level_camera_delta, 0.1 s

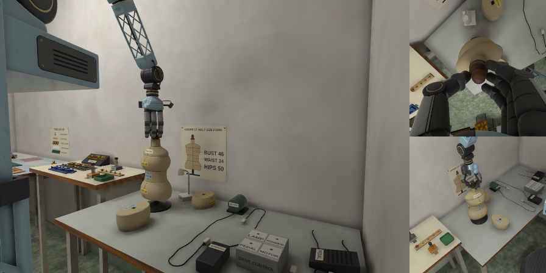R -252 48 1052, 0 100 0, 33 0 -94, 32, tips 0 -27 175, 30 24 177, 0 28 178, -30 20 176. Camera 415, 0 6 100, 100 0 0

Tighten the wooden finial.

R502500503499541499485t500509497i500497498m500492498r500500500
